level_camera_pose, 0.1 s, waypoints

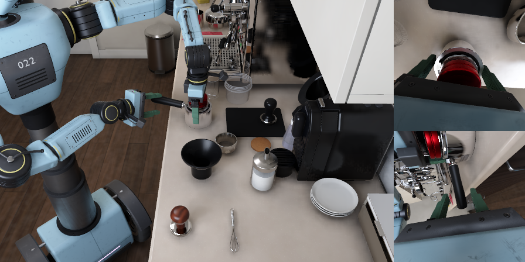R -152 743 976, 67 35 66, -15 93 -35, 51. L -7 763 963, 1 100 -1, -15 -1 -99, 106. Camera 1721, -1 67 75, 100 2 0
R462686494567535566485593465051 L498691491501600499485499401106

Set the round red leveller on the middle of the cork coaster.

L498681491514599496484499401106
